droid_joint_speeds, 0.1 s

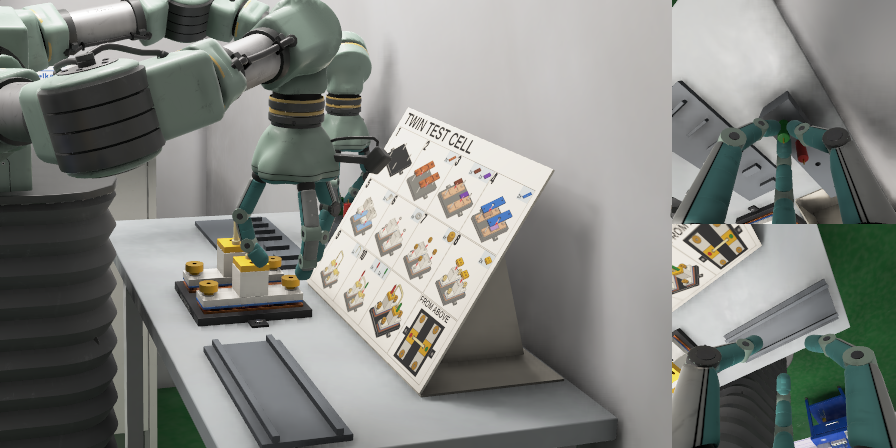R joints 123 78 -108 120 -120 122 -31, 361 -410 171, 1 0 -100, -86 -52 -1, 55, tips 0 -36 146, 31 18 147, -31 17 147. L joints 103 21 -124 60 -89 86 1, 633 205 69, 0 0 -100, 100 -10 0, 10, tips 0 12 147, 11 -7 146, -11 -6 146. Torso joints 339. Base. Camera 10 -1537 535, 32 91 -27, 95 -32 4

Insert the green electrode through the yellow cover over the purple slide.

[0.00, 0.00, 0.00, 0.00, 0.00, 0.00, 0.00, 0.61, 0.000, 0.000, 0.000, 0.000, 0.000, 0.000, 0.000, 0.000, 0.000, 0.00, 0.00, 0.00, 0.00, 0.00, 0.00, 0.00, 1.00, 0.000, 0.000, 0.000, 0.000, 0.000, 0.000, 0.000, 0.000, 0.000, 0.000, 0.000, 0.000, 0.00]
